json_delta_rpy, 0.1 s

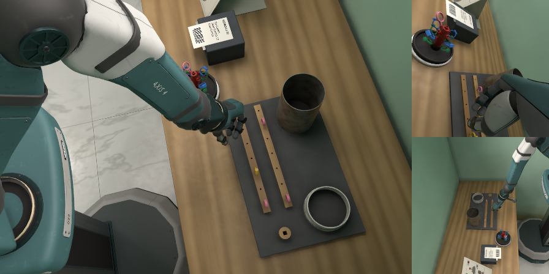R 478 124 132, -3 -29 -96, 77 60 -20, 12, tips 14 28 124, 21 54 125, 4 55 126. Base. Camera 418 -187 945, 1 36 -93, 97 -22 -8

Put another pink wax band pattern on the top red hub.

{"arm": {"position": {"x": 3.8, "y": -14.3, "z": -4.4}, "rotation": {"roll": 1.2, "pitch": -1.2, "yaw": -3.9}, "grip": 0.13}}
